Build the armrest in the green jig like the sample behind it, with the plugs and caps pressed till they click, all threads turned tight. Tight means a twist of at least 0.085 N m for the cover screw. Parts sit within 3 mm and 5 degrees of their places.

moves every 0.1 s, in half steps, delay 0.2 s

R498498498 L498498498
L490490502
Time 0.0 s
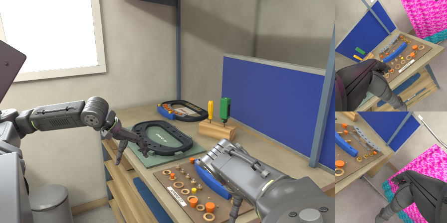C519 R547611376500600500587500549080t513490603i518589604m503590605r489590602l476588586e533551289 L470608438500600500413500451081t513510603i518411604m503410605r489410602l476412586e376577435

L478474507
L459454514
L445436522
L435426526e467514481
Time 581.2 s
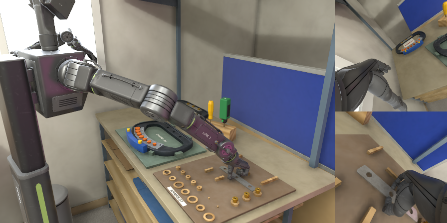C519 R567652473500600499588500548012t514521590i514557592m505537556r492534550l482533545e493562440 L383562639501600500425501433081t513510603i518411604m503410605r489410602l476412586e299549603

R489420516
R477406533e486452457
R460412565m500501499r499501499l500501499
R445426592
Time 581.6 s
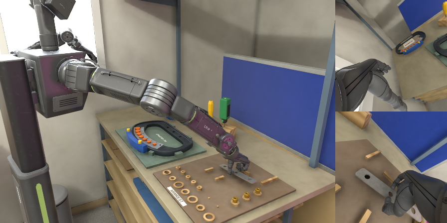C519 R566644475500600499588500548012t515521591i515556592m505537554r492535548l482534543e493555436 L383562639501600500425501433081t513510603i518411604m503410605r489410602l476412586e299549603

R436440614502502498500
R429452623
R427462629
R425470629
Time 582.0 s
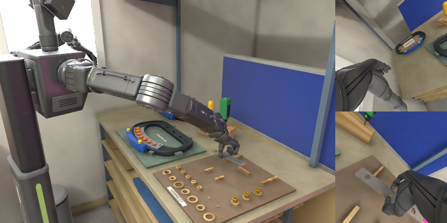C519 R557634490500600500588500548013t515521591i515556592m505538553r491535548l482535543e491552433 L383562639501600500425501433081t513510603i518411604m503410605r489410602l476412586e299549604

R423478631
R421484631e530500559
R421490631
R423492631
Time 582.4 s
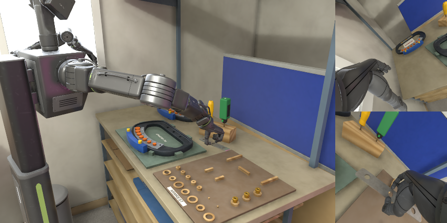C519 R546630510500600500588500547013t515521591i515556592m505538553r491535548l482535543e494552439 L383562639501600500425501433081t513510603i518411604m503410605r489410602l476412586e299549604

R423496631
R423498631
R421502631e524516607
R421502631e520514617
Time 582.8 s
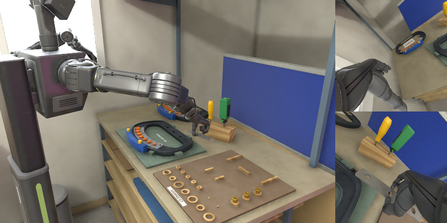C519 R534630531500600500588500547013t515521591i515556592m505538553r491535548l482535543e499554452 L383562639501600500425501433081t513510603i518411604m503410605r489410602l476412586e299549604

R421504629502500498500e513514623
R421506629504500494500
R419506629506500490500
R419508627509500486500e487526632
